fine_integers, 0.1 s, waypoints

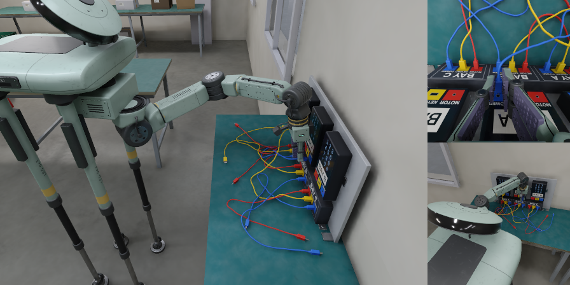R 841 27 156, 19 3 -98, -15 99 0, 11. Base. Camera 673 -767 777, -15 79 -59, 99 17 -2
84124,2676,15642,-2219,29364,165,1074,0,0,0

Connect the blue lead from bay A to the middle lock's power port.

85967,2979,15624,-2191,29183,199,0,-29,38,2
